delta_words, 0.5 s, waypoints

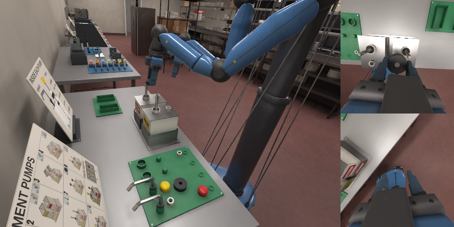R 64 365 1117, -16 99 4, 21 -1 98, 54. L -68 316 826, -13 99 -5, -32 1 95, 51. Base. Camera 589, 5 52 85, 100 -9 0

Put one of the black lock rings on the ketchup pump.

R right 0 tipaway 0 L left 26 down 21 away 29 cw 1 tipleft 1 close 6 B500500500
